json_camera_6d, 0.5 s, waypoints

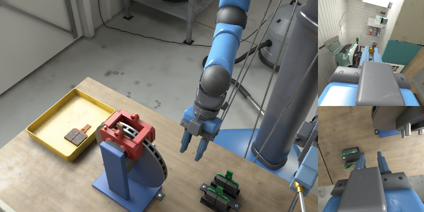R 91 127 964, -22 86 47, -82 -42 38, 37. L 234 124 560, -59 60 -54, 0 67 74, 14. Base. Camera 1727, 0 -67 -74
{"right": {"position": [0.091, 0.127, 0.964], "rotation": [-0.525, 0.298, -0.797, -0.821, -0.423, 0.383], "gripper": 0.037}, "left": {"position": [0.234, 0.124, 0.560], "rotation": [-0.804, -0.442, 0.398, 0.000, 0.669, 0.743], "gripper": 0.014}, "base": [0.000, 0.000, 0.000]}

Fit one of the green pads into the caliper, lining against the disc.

{"right": {"position": [0.176, 0.183, 0.921], "rotation": [-0.532, 0.337, -0.777, -0.824, -0.418, 0.382], "gripper": 0.037}, "left": {"position": [0.234, 0.124, 0.560], "rotation": [-0.803, -0.442, 0.398, 0.000, 0.670, 0.743], "gripper": 0.000}, "base": [0.000, 0.000, 0.000]}
